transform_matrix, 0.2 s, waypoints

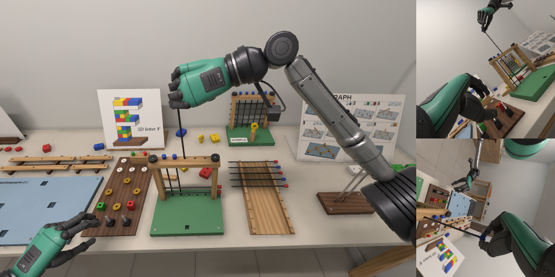R 483 70 1166, 61 61 -50, -70 71 0, 1, tips 16 36 124, 16 58 125, 7 45 63, -10 43 56, -22 42 51. L 320 305 873, 67 -34 -66, -58 31 -75, 36, tips 19 -16 126, 21 -67 126, 4 -67 125, -9 -33 68, -20 -33 62. Base. Head 0 35. Camera 123 0 1354, 77 0 -64, 0 -100 0
right matrix: -0.356 -0.705 0.614 0.483 -0.356 0.709 0.608 0.070 -0.864 -0.002 -0.504 1.166; gripper: 0.001; thumb: 0.016 0.036 0.124; index: 0.016 0.058 0.125; middle: 0.007 0.045 0.063; ring: -0.010 0.043 0.056; little: -0.022 0.042 0.051
left matrix: -0.461 -0.581 0.671 0.320 -0.888 0.310 -0.341 0.305 -0.010 -0.752 -0.659 0.873; gripper: 0.036; thumb: 0.019 -0.016 0.126; index: 0.021 -0.067 0.126; middle: 0.004 -0.067 0.125; ring: -0.009 -0.033 0.068; little: -0.020 -0.033 0.062
base: 0.000 0.000 0.000
head: 0.002 0.616

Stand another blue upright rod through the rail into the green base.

right matrix: -0.349 -0.705 0.618 0.480 -0.351 0.709 0.611 0.069 -0.869 -0.004 -0.495 1.117; gripper: 0.000; thumb: 0.018 0.047 0.121; index: 0.017 0.048 0.122; little: -0.021 0.041 0.052
left matrix: -0.460 -0.581 0.671 0.320 -0.888 0.310 -0.341 0.305 -0.010 -0.752 -0.659 0.873; ring: -0.010 -0.033 0.067; little: -0.019 -0.033 0.062
